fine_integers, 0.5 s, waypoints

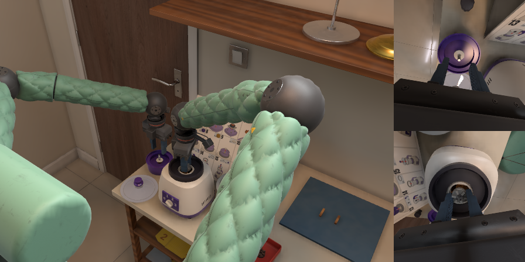R 696 202 172, 1 1 -100, -93 -37 -1, 28. L 760 399 100, 0 0 -100, 4 -100 0, 42. Base. Camera -12 -413 1039, 62 50 -61, 63 -78 0
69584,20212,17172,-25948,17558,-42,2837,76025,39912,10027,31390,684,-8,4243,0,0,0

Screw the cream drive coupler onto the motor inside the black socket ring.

69571,20186,16999,-26365,17064,57,4637,76014,39930,10010,31388,684,43,4243,-60,46,0
